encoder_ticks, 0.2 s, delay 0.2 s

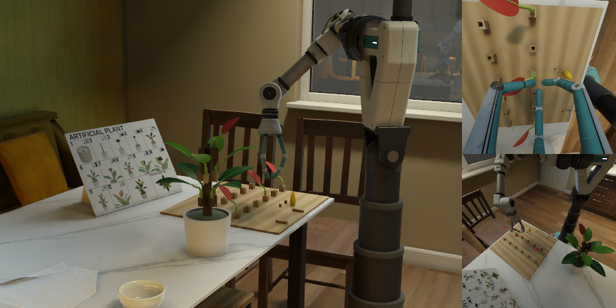R joints 64 106 -108 101 -77 47 50, 224 -527 103, 2 18 -98, -43 89 15, 15, tips 0 -14 199, 12 7 199, -12 7 199. Torso joints 463. Base. Camera 656 1736 698, -13 -97 -22, -99 13 1
2779,3255,816,3202,1169,2579,2612,15,0,-14,199,12,7,199,-12,7,199,463,0,0,2048

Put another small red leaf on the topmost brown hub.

2776,3252,805,3192,1176,2562,2602,15,0,-13,199,11,6,199,-12,7,199,463,0,0,2048
